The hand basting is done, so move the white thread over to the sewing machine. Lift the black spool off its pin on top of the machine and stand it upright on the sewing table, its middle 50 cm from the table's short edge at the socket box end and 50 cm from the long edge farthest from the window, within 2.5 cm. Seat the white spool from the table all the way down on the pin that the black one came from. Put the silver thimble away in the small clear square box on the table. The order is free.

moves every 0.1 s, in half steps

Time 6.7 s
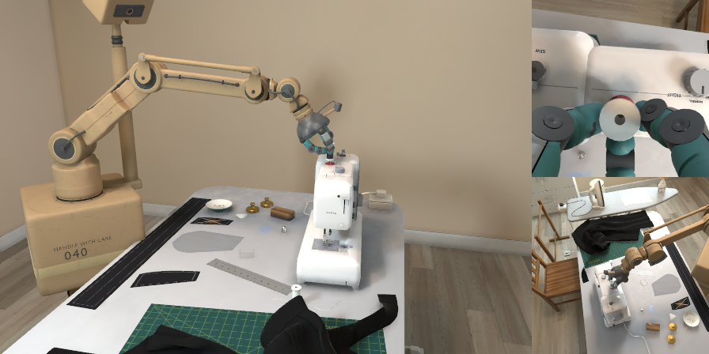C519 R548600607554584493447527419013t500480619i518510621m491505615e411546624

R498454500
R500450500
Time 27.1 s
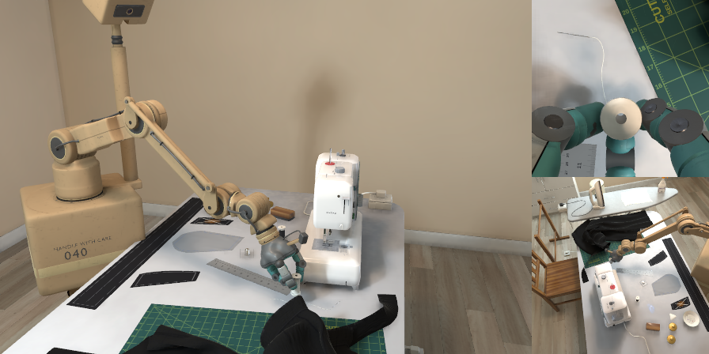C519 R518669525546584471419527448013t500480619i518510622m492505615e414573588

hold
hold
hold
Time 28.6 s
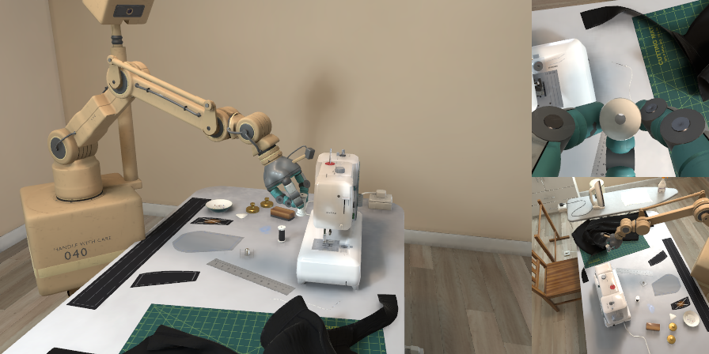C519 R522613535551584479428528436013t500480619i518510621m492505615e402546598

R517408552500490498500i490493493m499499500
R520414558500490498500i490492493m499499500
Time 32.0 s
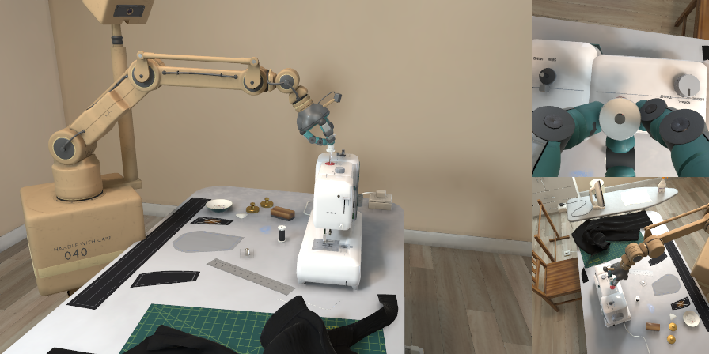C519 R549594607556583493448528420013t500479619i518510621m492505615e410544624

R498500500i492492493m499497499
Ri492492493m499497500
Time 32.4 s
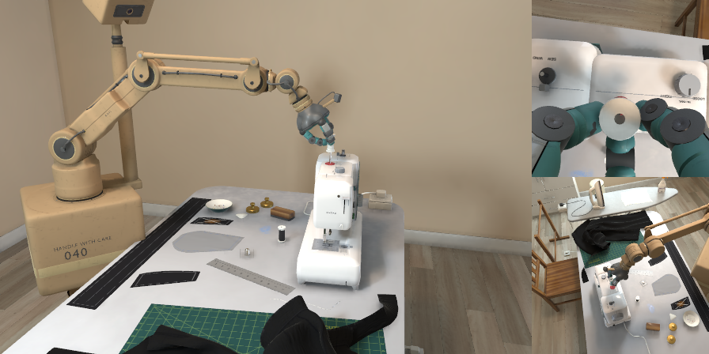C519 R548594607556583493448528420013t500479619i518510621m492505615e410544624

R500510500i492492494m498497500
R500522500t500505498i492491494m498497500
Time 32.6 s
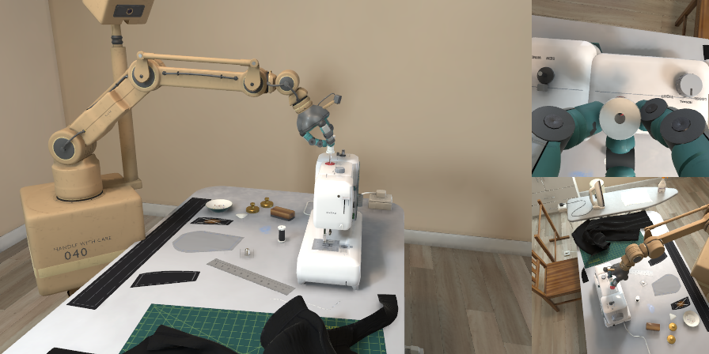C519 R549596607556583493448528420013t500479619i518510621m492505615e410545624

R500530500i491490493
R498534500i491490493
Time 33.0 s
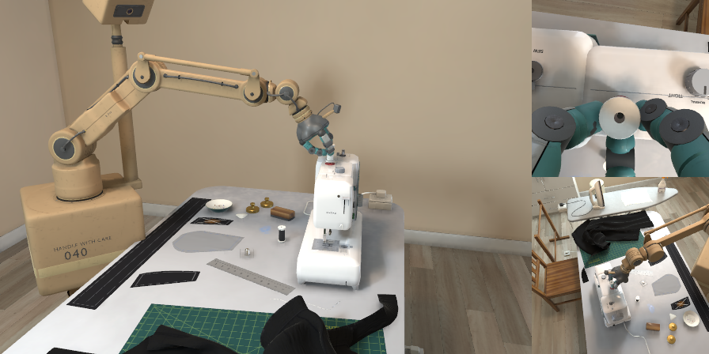C519 R549603607556583493448528420013t500479620i518510621m492505615e411545624

R500514500i492490493
Ri492490493
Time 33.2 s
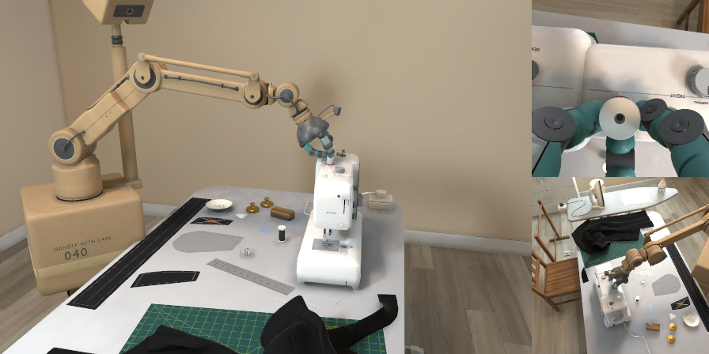C519 R549604606556583493448528420013t500479620i518510621m492505615e411546624

Rt499505497i492490493
Ri492490493
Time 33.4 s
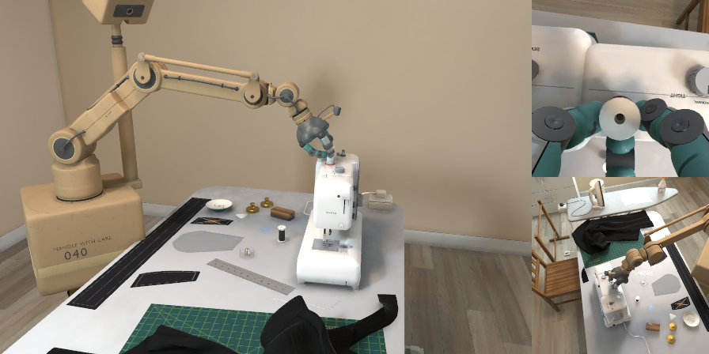C519 R549604607556583493448528420013t500479619i518510621m492505615e411546624

Rt500504498i493493495
Rt500501499i498497498
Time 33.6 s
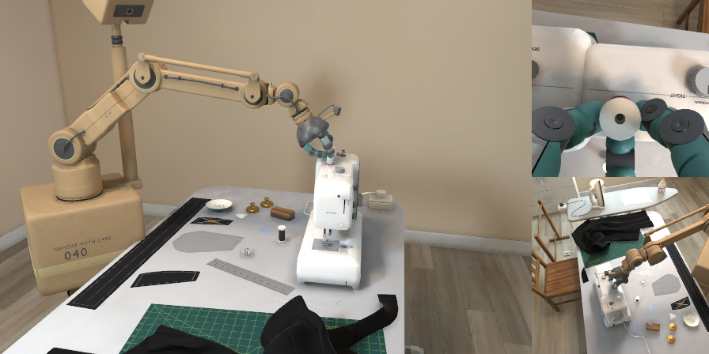C519 R549604607556583493448528420013t500479619i518510621m492505615e411546624

Rt500499500i501500499m499501499
hold
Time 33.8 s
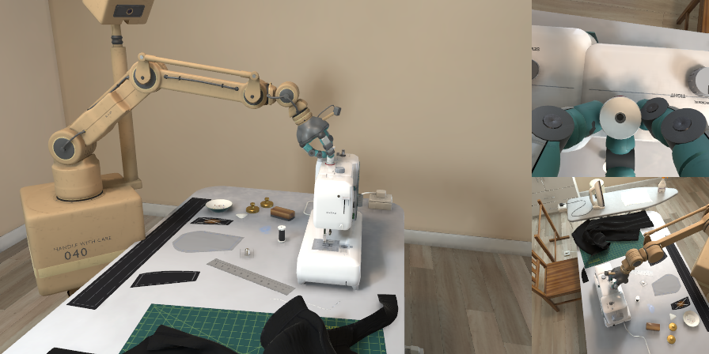C519 R549604607556583493448528420015t500478619i519511621m492505614e411546624

Rt500499500i501500498m498501499
Rt500499500m498501500
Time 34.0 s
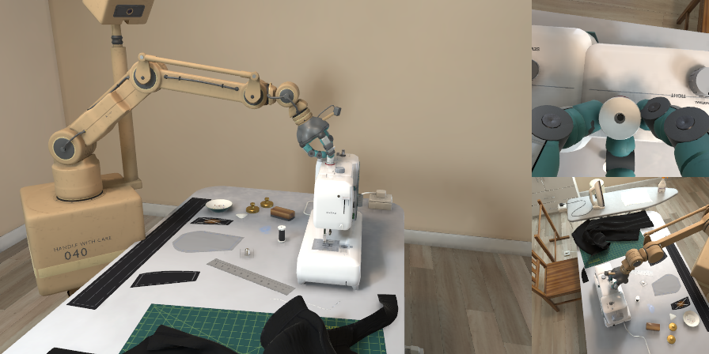C519 R549604607556583493448528420016t500477619i520511620m491505614e411546624

Rt500497500i503502499m496502501
Rt500492500i507504499m491505503
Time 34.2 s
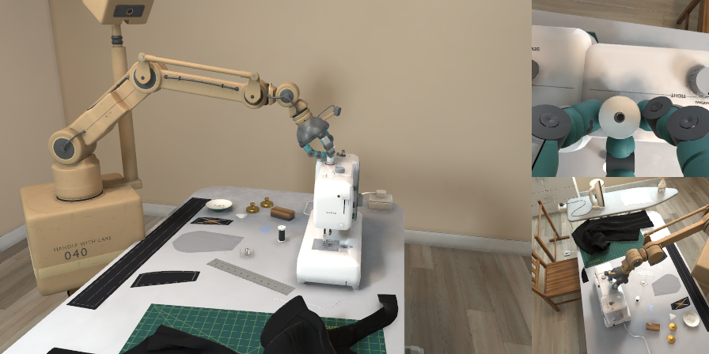C519 R549604607556583493448528420020t500476619i521512619m489506614e411546624

Rt500491500i508505500m486508505
Rt500494500m487508504
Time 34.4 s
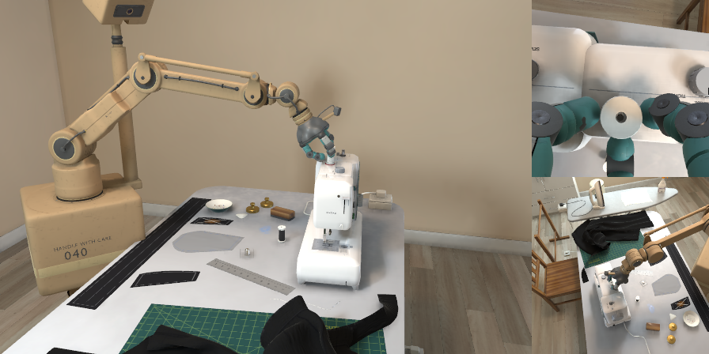C519 R549604607556583493448528420033t500470619i525514619m482510617e411546624

Ri503502500m490506503
Ri501501500m493504502
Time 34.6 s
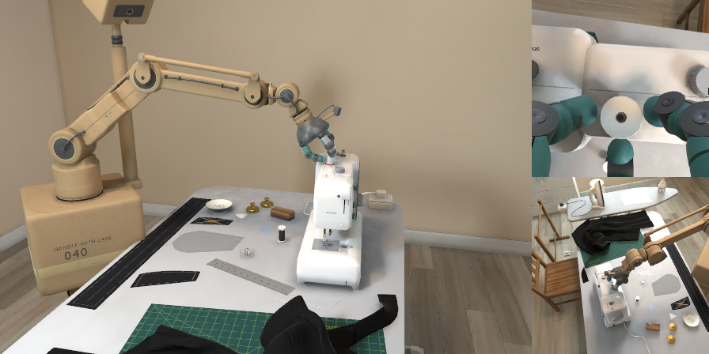C519 R549604607556583493448528420039t500469619i527516619m476514618e411546624

R498496500
R498486500
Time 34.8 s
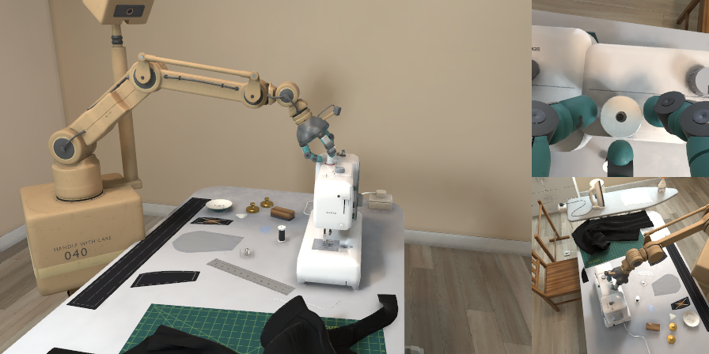C519 R548603607556583493448528420041t500469619i527516619m474515619e411546624

R498470500t500498500i502501500m497502500
R494450501t500495500i505503500m495503500
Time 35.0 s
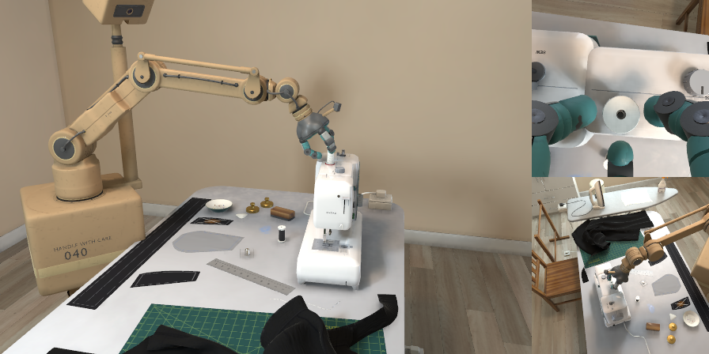C519 R548599607555583493448528420043t500468619i528516619m473516619e411545624

R488434500t500491500i508504500m492505500
R478422502t500489500i509505500m490506500
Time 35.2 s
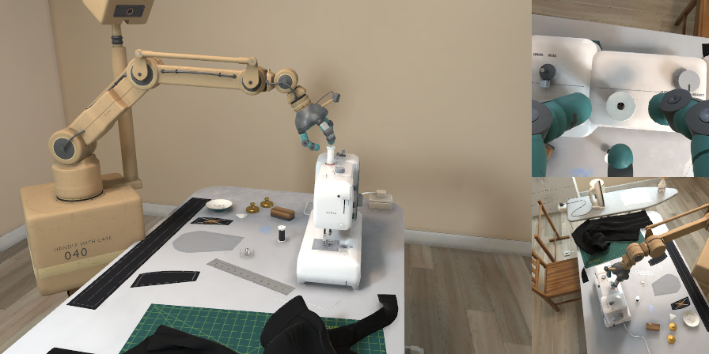C519 R547591607555583493448528420053t500463620i532518619m469518619e409543624

R470416503t500490500i509505500m491505500
R466420504t500494500
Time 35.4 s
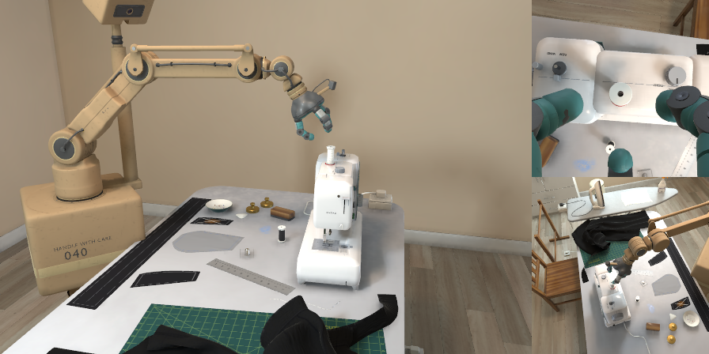C519 R543582607555583493448528420065t500456620i537521619m463521619e406539624

R468428503
R478448504
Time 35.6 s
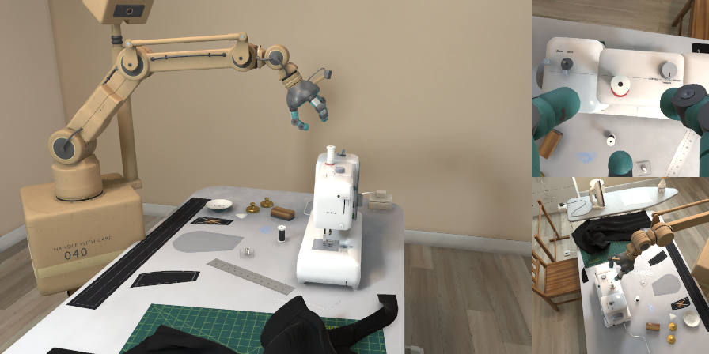C519 R540575608556583493448528420069t500455620i539522619m462522619e402536625

R486466502
R494484501
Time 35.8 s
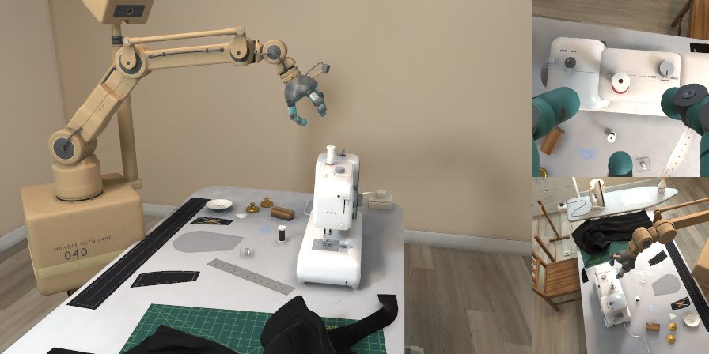C519 R539572608556583493448528420070t500455620i539523619m461522619e401535625

hold
hold
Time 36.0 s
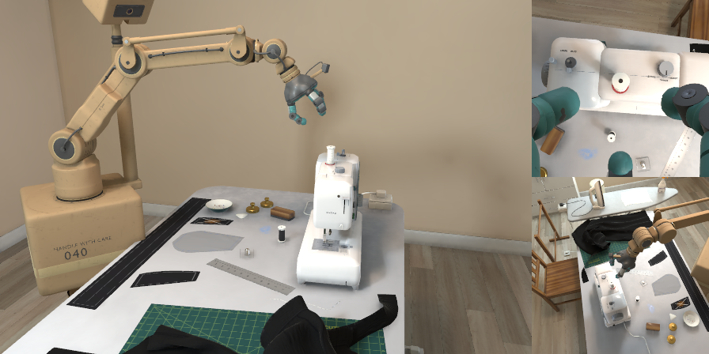C519 R539572608556583493448528420070t500455620i539523619m461522619e401535625

hold
hold
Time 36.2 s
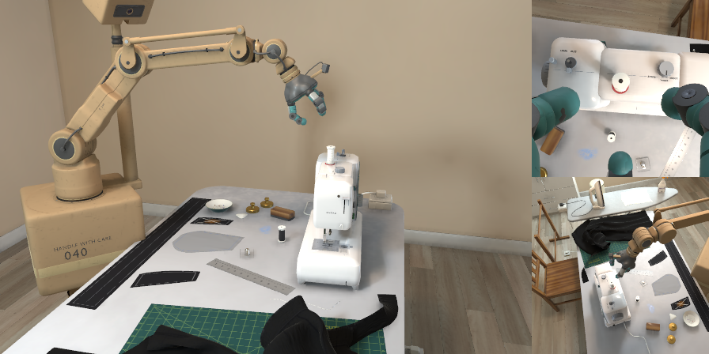C519 R539572608556583493448528420070t500455620i539523619m461522619e401535625

hold
hold
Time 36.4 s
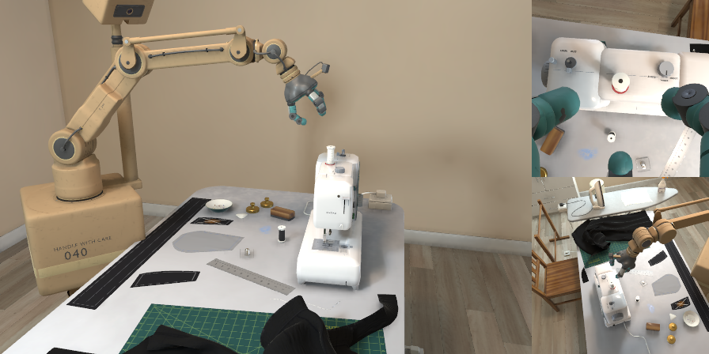C519 R539572608556583493448528420070t500455620i539523619m461522619e401535625

hold
hold
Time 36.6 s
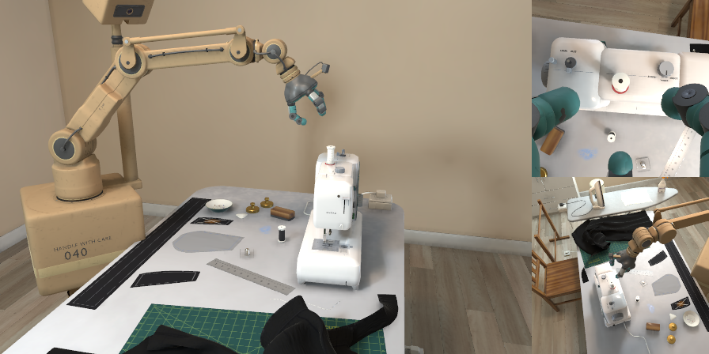C519 R539572608556583493448528420070t500455620i539523619m461522619e401535625

done
